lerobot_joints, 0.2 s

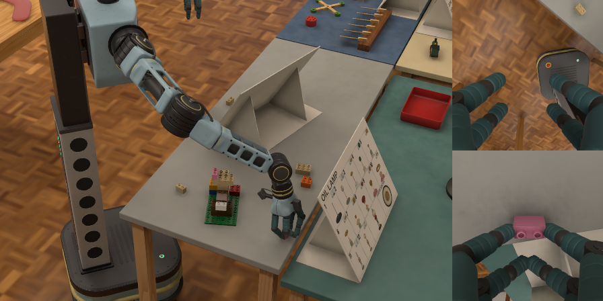R joints 50 79 -82 64 -95 47 138, 405 -655 29, 14 -22 -97, 84 54 0, 25, tips 19 -19 131, 19 23 131, -19 6 126, -19 -5 127. L joints 116 67 -102 122 -76 95 -46, 393 249 311, 0 1 -100, -18 -98 -1, 44, tips 18 30 131, 19 -30 131, -19 -30 131, -19 30 131. Torso joints 720. Base. Camera -258 -1931 1429, 27 74 -61, 94 -33 1
{"right_j1.pos": 49.8, "right_j2.pos": 79.0, "right_j3.pos": -82.3, "right_j4.pos": 64.0, "right_j5.pos": -94.8, "right_j6.pos": 47.2, "right_j7.pos": 137.7, "right_grip.pos": 23, "right_thumb_x.pos": 18.6, "right_thumb_y.pos": -18.9, "right_thumb_z.pos": 130.9, "right_index_x.pos": 18.6, "right_index_y.pos": 22.7, "right_index_z.pos": 131.4, "right_middle_x.pos": -18.6, "right_middle_y.pos": 5.9, "right_middle_z.pos": 126.4, "right_ring_x.pos": -18.6, "right_ring_y.pos": -5.2, "right_ring_z.pos": 126.5, "left_j1.pos": 115.9, "left_j2.pos": 67.3, "left_j3.pos": -102.2, "left_j4.pos": 122.1, "left_j5.pos": -75.8, "left_j6.pos": 94.8, "left_j7.pos": -46.3, "left_grip.pos": 39, "left_thumb_x.pos": 18.0, "left_thumb_y.pos": 29.7, "left_thumb_z.pos": 131.4, "left_index_x.pos": 18.6, "left_index_y.pos": -30.1, "left_index_z.pos": 131.2, "left_middle_x.pos": -18.6, "left_middle_y.pos": -30.0, "left_middle_z.pos": 131.1, "left_ring_x.pos": -18.6, "left_ring_y.pos": 29.7, "left_ring_z.pos": 131.1, "t1.pos": 720.0, "forward.pos": 0.0, "left.pos": 0.0, "turn_left.pos": 0.0}

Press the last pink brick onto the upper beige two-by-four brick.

{"right_j1.pos": 50.7, "right_j2.pos": 86.0, "right_j3.pos": -81.8, "right_j4.pos": 75.5, "right_j5.pos": -97.2, "right_j6.pos": 48.6, "right_j7.pos": 139.1, "right_grip.pos": 9, "right_thumb_x.pos": 18.6, "right_thumb_y.pos": 8.1, "right_thumb_z.pos": 118.1, "right_index_x.pos": 18.6, "right_index_y.pos": -17.3, "right_index_z.pos": 109.4, "right_middle_x.pos": -18.6, "right_middle_y.pos": -16.1, "right_middle_z.pos": 112.4, "right_ring_x.pos": -18.6, "right_ring_y.pos": 16.8, "right_ring_z.pos": 111.5, "left_j1.pos": 115.9, "left_j2.pos": 67.5, "left_j3.pos": -102.2, "left_j4.pos": 122.2, "left_j5.pos": -75.8, "left_j6.pos": 94.9, "left_j7.pos": -46.3, "left_grip.pos": 39, "left_thumb_x.pos": 18.0, "left_thumb_y.pos": 29.6, "left_thumb_z.pos": 131.4, "left_index_x.pos": 18.6, "left_index_y.pos": -29.7, "left_index_z.pos": 131.2, "left_middle_x.pos": -18.6, "left_middle_y.pos": -29.8, "left_middle_z.pos": 131.2, "left_ring_x.pos": -18.6, "left_ring_y.pos": 29.4, "left_ring_z.pos": 131.2, "t1.pos": 720.0, "forward.pos": 0.1, "left.pos": 0.0, "turn_left.pos": 0.0}
